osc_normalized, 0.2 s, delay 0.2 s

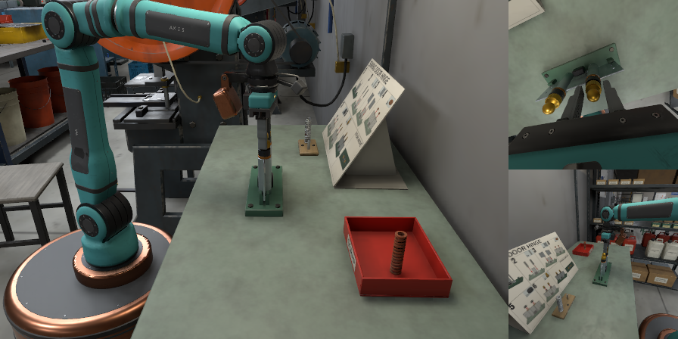R 593 -227 161, 0 0 -100, -16 -99 0, 36. Camera 609 -1116 498, -4 91 -42, 100 4 -2

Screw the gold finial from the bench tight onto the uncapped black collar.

[0.000, 0.000, 0.000, 0.001, 0.001, 0.471, 0.25]
